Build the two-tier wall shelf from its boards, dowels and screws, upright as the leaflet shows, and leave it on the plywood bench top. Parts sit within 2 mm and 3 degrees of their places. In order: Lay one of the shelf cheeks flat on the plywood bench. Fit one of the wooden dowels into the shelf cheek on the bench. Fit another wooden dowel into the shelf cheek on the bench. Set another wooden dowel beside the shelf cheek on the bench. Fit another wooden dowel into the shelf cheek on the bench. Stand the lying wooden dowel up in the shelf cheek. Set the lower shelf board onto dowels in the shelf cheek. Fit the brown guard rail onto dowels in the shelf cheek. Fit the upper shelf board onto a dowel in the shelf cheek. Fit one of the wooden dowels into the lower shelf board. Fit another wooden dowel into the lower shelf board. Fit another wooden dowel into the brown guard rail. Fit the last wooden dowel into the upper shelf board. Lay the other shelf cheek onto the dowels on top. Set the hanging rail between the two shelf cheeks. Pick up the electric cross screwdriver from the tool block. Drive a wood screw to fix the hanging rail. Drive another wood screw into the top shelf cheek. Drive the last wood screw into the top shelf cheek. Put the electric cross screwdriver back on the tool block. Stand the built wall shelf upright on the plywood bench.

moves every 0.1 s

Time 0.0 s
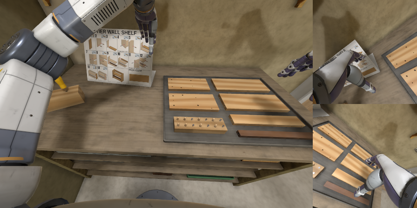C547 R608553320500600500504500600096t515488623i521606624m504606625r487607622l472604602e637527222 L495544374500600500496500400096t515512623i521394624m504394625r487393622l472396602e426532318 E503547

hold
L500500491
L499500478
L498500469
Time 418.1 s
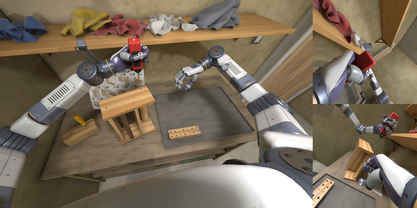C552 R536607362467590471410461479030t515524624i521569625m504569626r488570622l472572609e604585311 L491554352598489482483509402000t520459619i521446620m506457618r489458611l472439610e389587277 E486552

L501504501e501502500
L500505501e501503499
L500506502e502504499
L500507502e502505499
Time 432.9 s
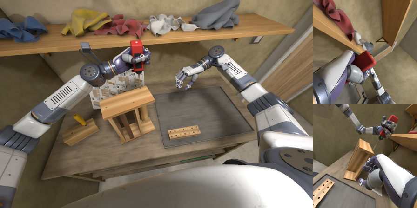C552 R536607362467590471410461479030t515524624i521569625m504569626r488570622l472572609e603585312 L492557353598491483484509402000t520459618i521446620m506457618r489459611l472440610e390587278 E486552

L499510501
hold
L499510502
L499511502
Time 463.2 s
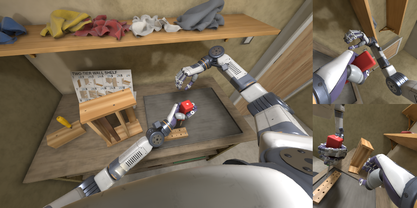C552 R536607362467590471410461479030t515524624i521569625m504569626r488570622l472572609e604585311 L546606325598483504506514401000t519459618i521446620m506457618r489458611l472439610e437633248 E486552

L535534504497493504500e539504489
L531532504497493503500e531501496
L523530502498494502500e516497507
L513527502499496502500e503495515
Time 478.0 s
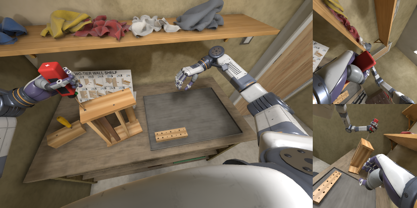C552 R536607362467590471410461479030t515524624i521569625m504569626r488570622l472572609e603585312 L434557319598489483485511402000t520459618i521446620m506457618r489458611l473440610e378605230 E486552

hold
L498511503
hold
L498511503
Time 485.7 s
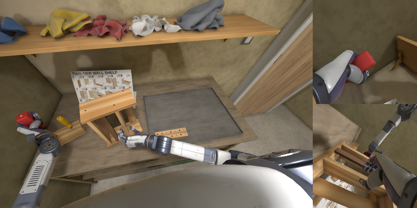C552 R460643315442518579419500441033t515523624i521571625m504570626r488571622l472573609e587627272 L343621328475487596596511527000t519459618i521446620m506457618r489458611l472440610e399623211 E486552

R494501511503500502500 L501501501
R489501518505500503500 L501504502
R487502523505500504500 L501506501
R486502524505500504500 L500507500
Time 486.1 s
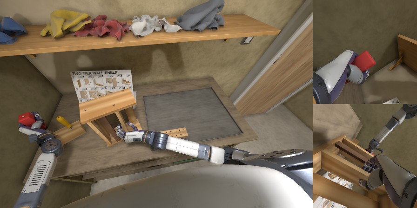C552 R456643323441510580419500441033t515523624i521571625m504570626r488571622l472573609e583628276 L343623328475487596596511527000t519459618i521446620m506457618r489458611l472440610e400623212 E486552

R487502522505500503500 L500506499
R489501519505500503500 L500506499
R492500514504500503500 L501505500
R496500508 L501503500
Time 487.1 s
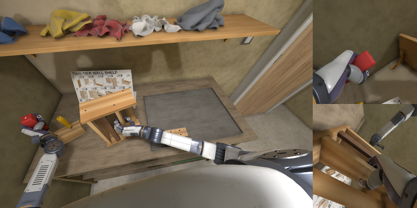C552 R451644331441502580419500441033t515523624i521571625m504570626r488571622l472573609e576628281 L343626328475487596596511527000t519459618i521446620m506457618r489458611l472440610e400623213 E486552

R495500508 L500519500
R497500505501501501500 L500522500
L500521500
L501517499
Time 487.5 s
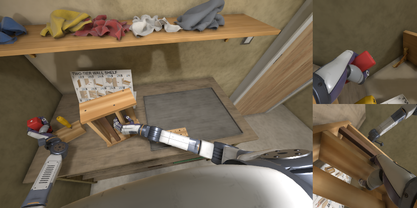C552 R449643333441500581419500441033t515523624i521571625m504570626r488571622l472573609e574629281 L343635328475486596596511527000t519459618i521446620m506457618r489458611l472440610e401624215 E486552

L500512499
L500508500
L500505500
hold
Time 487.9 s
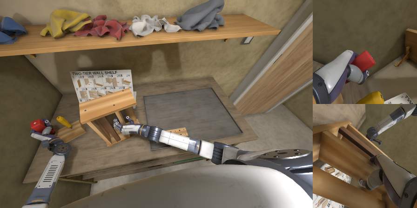C552 R449643333441500581419500441033t515523624i521571625m504570626r488571622l472573609e573629281 L343639328475486596596511527000t519459618i521446620m506457618r489458611l472440610e402625216 E486552

hold
hold
Rt500505500i500495500m500494500r500495500l500495500 Lt499480490i500510496m500501500l503502500
Lt500501500i500501500m500499500l500501500
Ri500494500m500494500r500495500l500495500 Lt500502500i500498500m500498500r499498500l500498500
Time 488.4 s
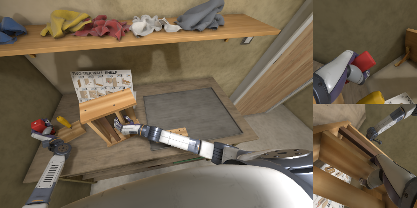C552 R450644333441500581419500441024t515527624i521566626m504565626r488567622l473569609e574629281 L343639328475487596596511527000t520463619i521446620m506457618r489458611l471439610e402625216 E486552

Rt500504500i500494500m500494499r500495500l500495500 Lt500502500i500495501m500496501r499496501l500496500
Ri500494500m500494500r500495500l500495500 Lt498509502i501487503m503481504r496485505l502488500
Rt500504500i500494500m500495500r500495500l500495500 Lt497529504i500468504m503469506r496469509l504475499
Rt500504500i500494500m500500499r500495500l500495500 Lt496534504i500467503m502467506r497469509l503474498
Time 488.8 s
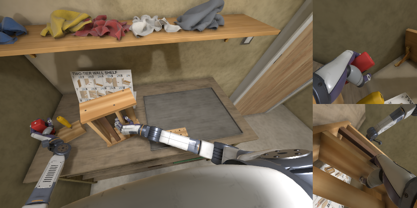C552 R449643333441500581419500441015t515531624i521560626m504560626r487562622l472563609e573629281 L343639328475487596596511527040t517481623i522421625m508433623r485436618l471418610e402625217 E486552

Rt500504500i500499499m500501499r500495500l500495500 Lt497522502i499482501m500474503r500476505l501487499
R501501501t500501500i500497499m500498499r500499500l501500500 Lm497484501r500486502l502498500
Rt502523492i499486495m500491498r500496498l501498500 Lr502487501l502501500
Rt506542476i499474488m501485494r501493497l501497499 Lm497496500l501498499
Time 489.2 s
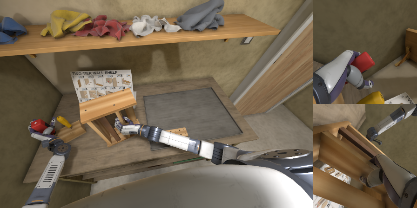C552 R449644333441500581419500441011t515533624i520559626m504559625r487560622l473562609e573629281 L343639328475487596596511527070t515496624i521410625m505412625r486414622l473412609e402625216 E486552

Rt509553462i498467481m501482491r501490496l500496499
Rt509551463l500496499 Lr501498500
Rt509551463i499466481m501481490
hold
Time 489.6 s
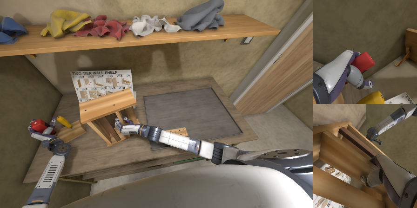C552 R449644333441500581419501441009t515535623i521558626m501559625r487560622l472561609e573629281 L343639328475487596596511527071t515496624i521410625m504411625r487410622l473412610e402625216 E486552

Rl501495499
hold
hold
R501494501
R501483500
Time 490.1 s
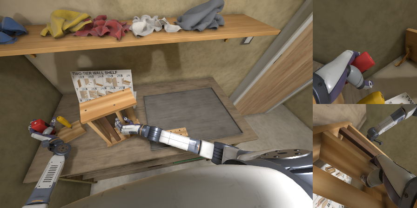C552 R450643333442501581419502442009t515534624i521558626m500558625r487559622l472560609e574629281 L343639328475487596596511527071t515496624i521410625m504411625r487410622l473412610e402625216 E486552

R499470500501499499500
R496456499504498497500i498467481l499497499
R494456498507497492500
R493468497509497489500
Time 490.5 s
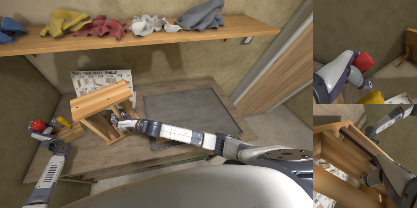C552 R448629333440501580421514440009t517534624i521558626m500557625r487558621l472558609e576624290 L343639328475487596596511527071t515496624i521410625m504411625r487410622l473412610e402625216 E486552

R493481498510497487500e496482531 L501501496
R493488499510497486500 L503502489
R493488499510497486500 L506502479
R493490497510497486500m505481489 L508503469e499495472
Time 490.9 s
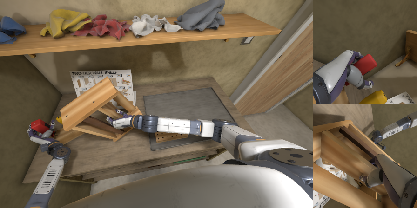C552 R445625332437503578429539441009t517534624i521558626m500557625r487558621l472558609e574615303 L345640322475487596596511527071t515496624i521410625m504411625r487410622l473412610e402624211 E486552

R493493497510498486500 L509503464
R493494497510498485500 L510503461
R493496498510497485500 L510499463
R494497499510497485500t505551463m503481490r501493497 L509491465
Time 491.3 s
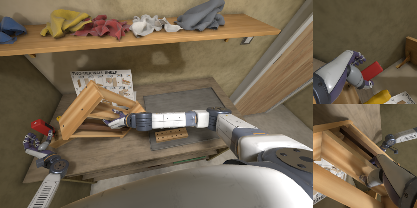C552 R442624331435505576443562447009t517534624i522558626m502558625r487558621l472558609e568607313 L349640307475487596596511527071t515496624i521410625m504411625r487410622l473412610e403621198 E486552

R494497498509498486500 L508486471
R494498498509498486500 L507486477
R493498497510497486500m500482490 L504490486e497491486
R493500499510497485500 L501495494
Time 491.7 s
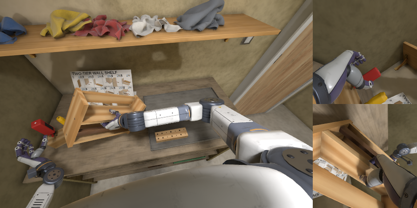C552 R439624331433508574460580456009t517535623i521558626m503558625r487558621l472559609e559600320 L351635299475487596596511527071t515496624i521411625m504411625r487410622l473412610e403617188 E486552

R492501499510498485500
R492503499510498485500m503480489l501497500
R493505498510498485500t505550464i498465480m504480488
R494507497510498485500
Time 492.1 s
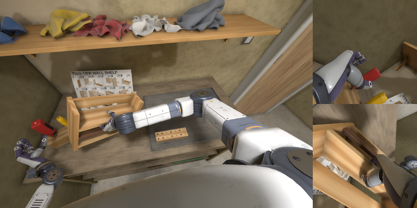C552 R436627330433512574481593468008t517536623i521560626m504558625r487558621l472558609e549594324 L351635299475487596596511527071t515496624i521411625m504411625r487410622l473412610e403617187 E486552

R494509497509497485500
R493511497509497485500t504549465i498464479m502480489l502497499
R493514498510498485500
R493516497510498485500
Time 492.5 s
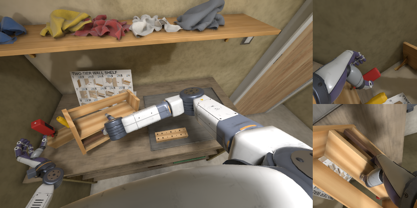C552 R433633330434516573504598482008t517536623i521560626m501558625r487557621l473557609e538590324 L351635299475487596596511527071t515496624i521411625m504411625r487410622l473412610e403617187 E486552

R495513498508498489500t503549465m504479487r501494498
R498505498504499495500
hold
L502499499
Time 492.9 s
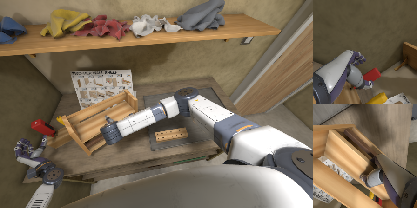C552 R432636329434517573511599487008t517536623i521560626m503558625r488557621l473557609e532590323 L351635299475487596596511527071t515496624i521411625m504411625r487410622l473412610e403617188 E486552

hold
Rt502548466i498462478m502479488l500499500
hold
hold
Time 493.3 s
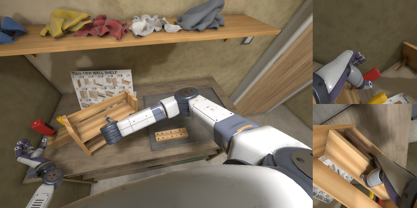C552 R432636329434517573511599487008t517536623i521560626m503558625r488557621l472557609e533590323 L351635299475487596596511527071t515496624i521411625m504411625r487410622l473412610e403617187 E486552

R501497499500500500500
Rt501548466l501497499
L501499498
R500498499
hold
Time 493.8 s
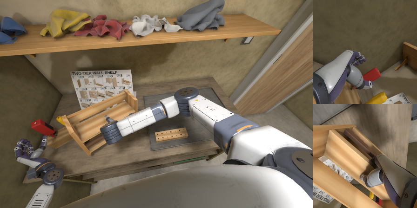C552 R432636329434517573511599487008t517536623i521560626m503558625r488557621l473557609e532590323 L351635299475487596596511527071t515496624i521411625m504411625r487410622l473412610e403617187 E486552

hold
hold
R501501499501500499500
R501506498503500497500
R500512498505500494500
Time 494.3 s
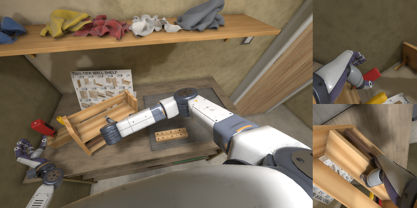C552 R432638329434517573513598489008t517536623i521560626m503558625r488557621l473557609e531590322 L351635299475487596596511527071t515496624i521411625m504411625r487410622l473412610e403617187 E486552

R500515497506500493500e490512490
R500516497506500494500t500548467m502478487e494521486
R501515497505500495500e498523485 L501499499
R501510498503500497500e499517488
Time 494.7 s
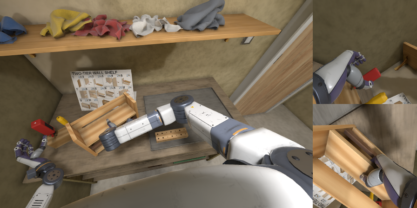C552 R432645329436517575522598497008t517536623i521560626m504558625r488557621l473557609e529597317 L351635299475487596596511527071t515496624i521411625m504411625r487410622l473412610e403617187 E486552

R501507499e501513491
R501506499e502510493
R501505499e502509494
Re501506496
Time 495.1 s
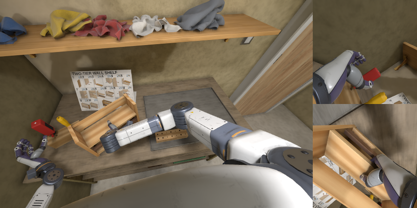C552 R432649329436517575523597497008t517536623i521560626m504558625r488557621l473557609e530602314 L351635299475487596596511527071t515496624i521411625m504411625r487410622l473412610e403617187 E486552

hold
hold
R500500499t500540478i499470485m501484491r500496499l501499500
Rt498515495i500489497m500494498r500499500
Rt500499500i500501500m500501500r500501500l500501500
